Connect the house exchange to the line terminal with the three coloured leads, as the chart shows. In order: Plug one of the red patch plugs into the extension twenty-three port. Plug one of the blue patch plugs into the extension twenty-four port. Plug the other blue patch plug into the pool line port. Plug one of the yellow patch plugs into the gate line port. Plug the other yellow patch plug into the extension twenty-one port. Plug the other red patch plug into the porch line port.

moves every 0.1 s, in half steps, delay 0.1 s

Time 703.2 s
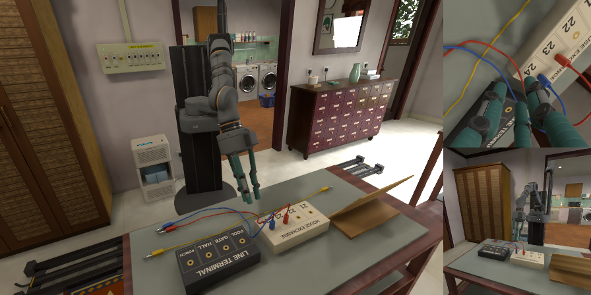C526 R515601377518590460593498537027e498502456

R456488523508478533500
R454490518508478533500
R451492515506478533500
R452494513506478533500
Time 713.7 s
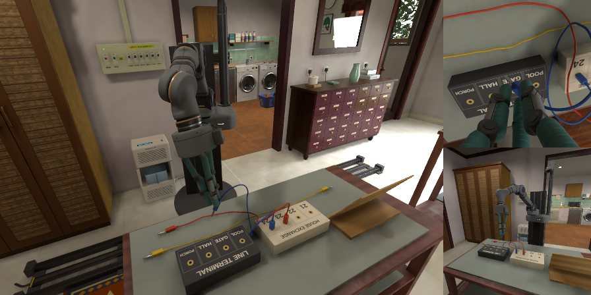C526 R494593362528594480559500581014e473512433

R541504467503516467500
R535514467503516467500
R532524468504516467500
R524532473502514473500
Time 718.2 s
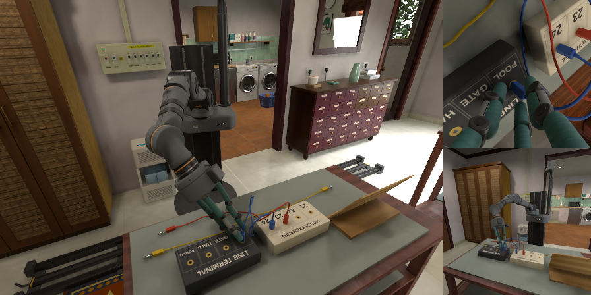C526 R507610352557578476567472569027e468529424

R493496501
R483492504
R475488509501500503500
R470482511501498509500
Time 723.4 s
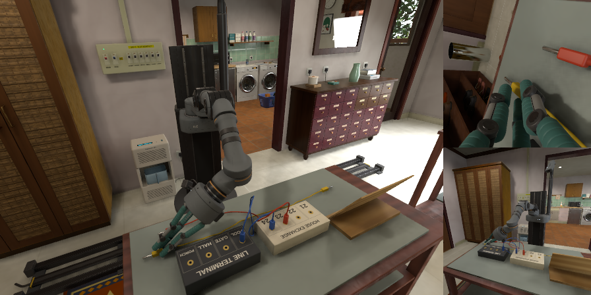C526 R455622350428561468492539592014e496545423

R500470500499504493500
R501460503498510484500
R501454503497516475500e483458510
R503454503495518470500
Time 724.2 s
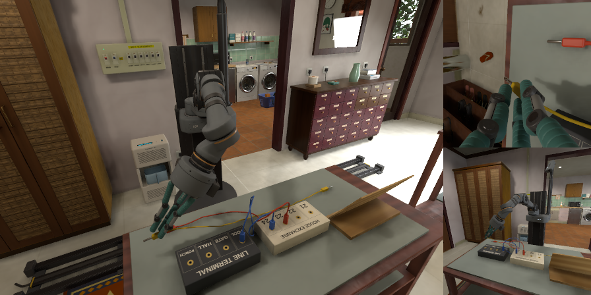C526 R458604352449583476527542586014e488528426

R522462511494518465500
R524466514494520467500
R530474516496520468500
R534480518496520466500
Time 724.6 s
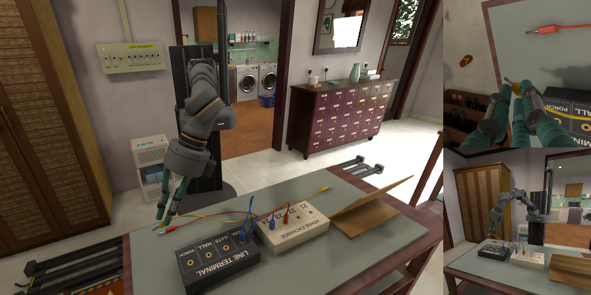C526 R464597355468592478549536579014e483520429

R536484517494520465500
R538488517494520465500
R543490517494518467500
R543492515494518467500
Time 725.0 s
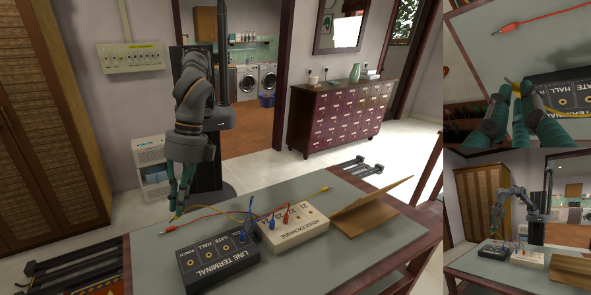C526 R473594359488596477568525569014e480513433

R543492511494520465500
R543494505494520465500
R542498497494518465500
R544498492494518465500
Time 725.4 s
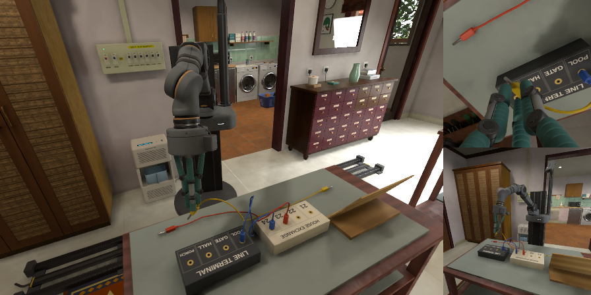C526 R482593359509596473581509557014e477509437

R541500484494518467500
R537502478494518467500
R535508473494520465500
R532512470493520465500
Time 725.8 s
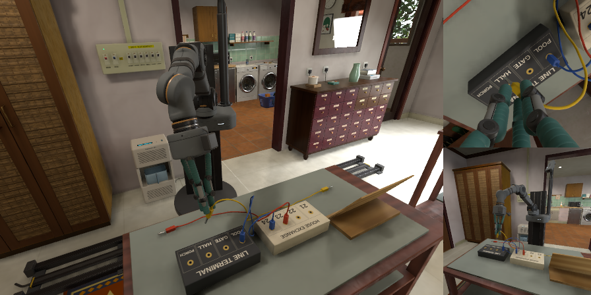C526 R490594355525591467588493546014e474510436

R532518470492518467500
R528524473493518469500
R522530478493514474500
R515532484496510479500
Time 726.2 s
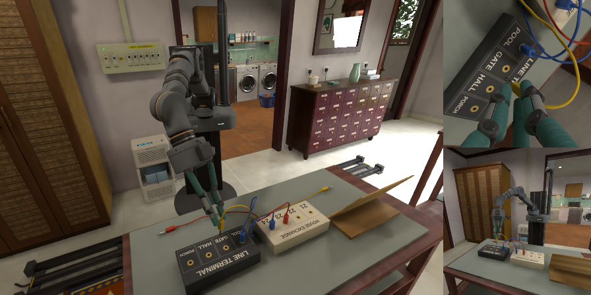C526 R496600349541581458590473535014e472514434

R510524491498506488500
R505516498
R502508501
hold
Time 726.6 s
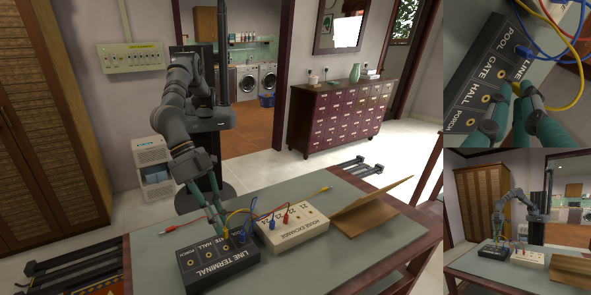C526 R497602348543579457589470533014e471517432

hold
hold
R502504501
R503508499
R503512499
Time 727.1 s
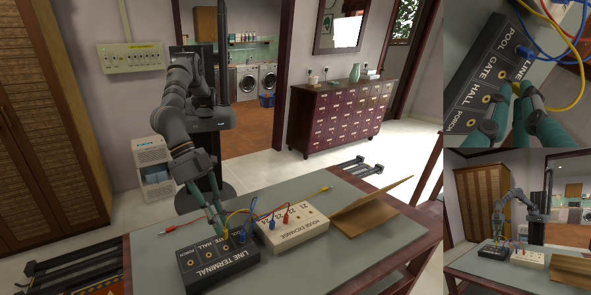C526 R497603348543580457589470533014e471517432

R501514498
R500516500
R500516500
R500512500
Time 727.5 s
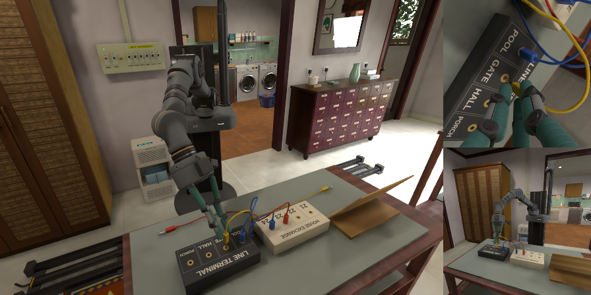C526 R497606348543580457589470533014e471519431

hold
hold
R500510500
R500518500
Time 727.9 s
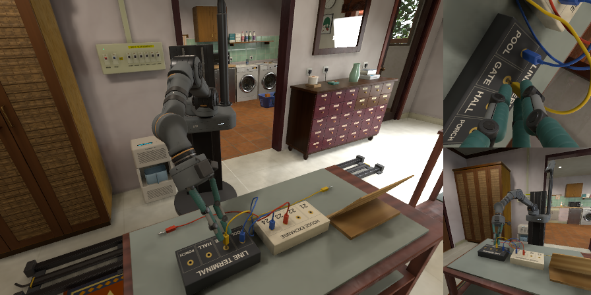C526 R497607348543579457589470533014e471519431

R500526500
R500528500
R500530500
R500536500
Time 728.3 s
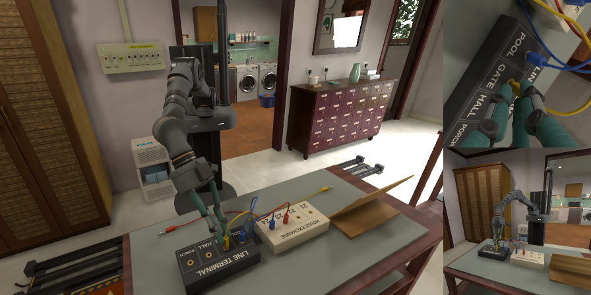C526 R497611348543579456589470533014e471521430

R501530498
R500532500
hold
R503532499503500503500
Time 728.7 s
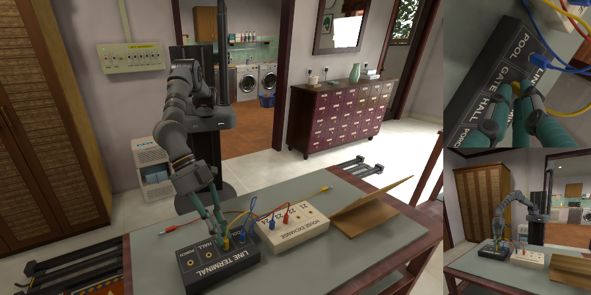C526 R497611348544578455589469533014e471522429

hold
hold
R503522499
R503514499
R502504501
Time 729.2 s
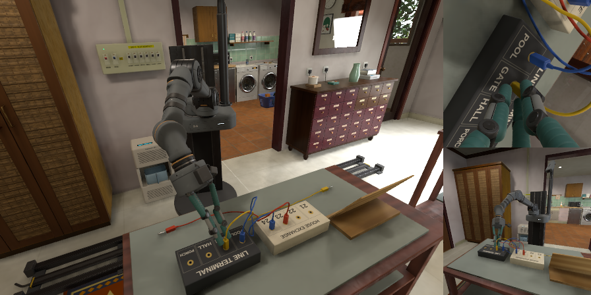C526 R497611348544578456589469533014e471522430

R500496500
hold
R500496500
hold
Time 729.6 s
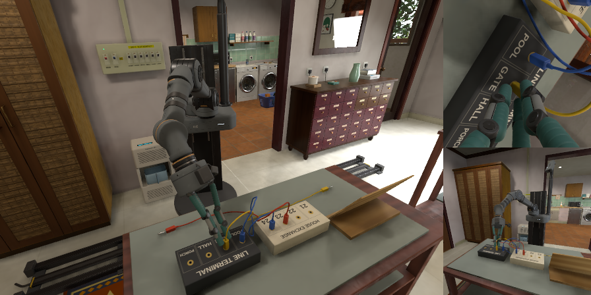C526 R497611348543579457589470533014e471521430

hold
R500496500500500500513
hold
hold
hold
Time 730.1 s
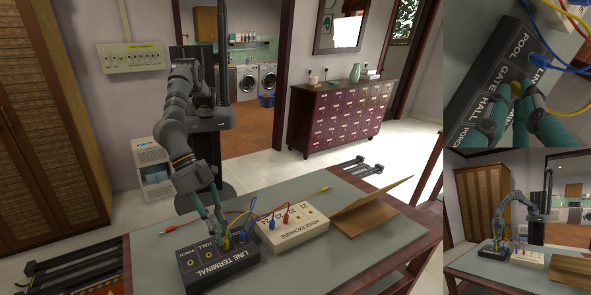C526 R497610348543579457589470533027e471521430

hold
hold
R496498505
R491494512
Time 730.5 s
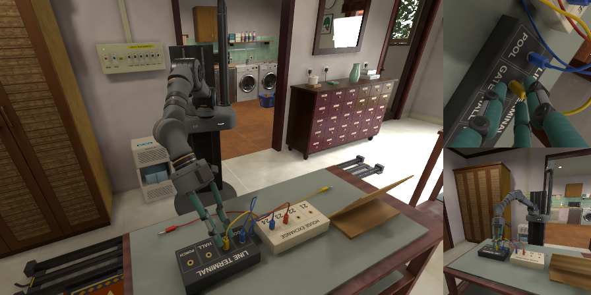C526 R497610348543579457589470533027e471521430

R480486522
R471478536
R468470548506506500500
R473468556514512497500
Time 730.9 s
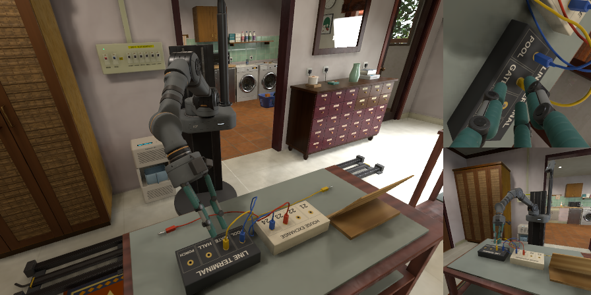C526 R491605357542580457590469529027e469514435

R482470562523516496500
R489472565527520496500
R505474567530524495500
R521480567532524496500
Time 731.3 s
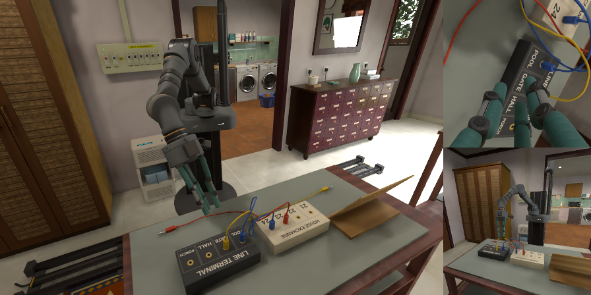C526 R490599370539586467592461508027e470504443

R533484563532524496500
R539488559532524496500
R547492555530524495500
R553494551530524495500
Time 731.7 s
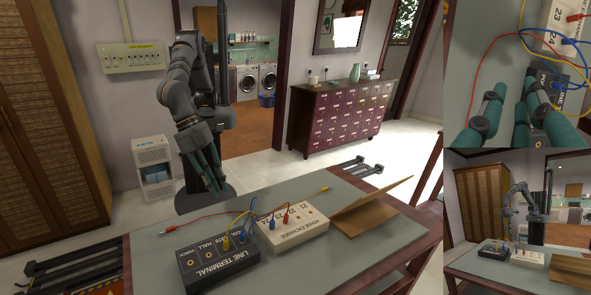C526 R499596383537590479590459483027e476500449

R556496548530524495500
R560498544530524495500
R562498538530524495500
R564500534530524495500
